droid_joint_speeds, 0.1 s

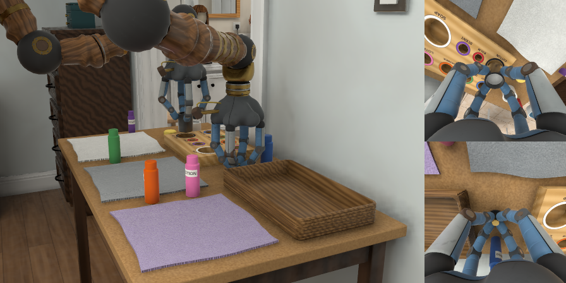R joints 41 51 -93 81 51 -82 -2, 687 -185 28, 0 0 -100, 70 71 0, 13, tips 0 -15 177, 16 0 176, 0 17 177, -16 0 176. L joints -50 29 56 90 -25 -106 -21, 671 129 98, 0 0 -100, -98 20 0, 39, tips 0 29 178, 31 0 178, 0 -29 178, -28 0 178. Torso joints 506. Base. Camera 161 -1192 408, 40 88 -27, 91 -42 0

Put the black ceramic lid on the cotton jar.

[0.00, 0.00, 0.00, 0.00, 0.00, 0.00, 0.00, 1.00, 0.000, 0.000, 0.000, 0.000, 0.000, 0.000, 0.000, 0.000, 0.000, 0.000, 0.000, 0.000, 0.00, 0.00, 0.00, 0.00, 0.00, 0.00, 0.00, 0.88, 0.000, 0.000, 0.000, 0.000, 0.000, 0.000, 0.000, 0.000, 0.000, 0.000, 0.000, 0.000, 0.000, 0.000, 0.000, 0.00]
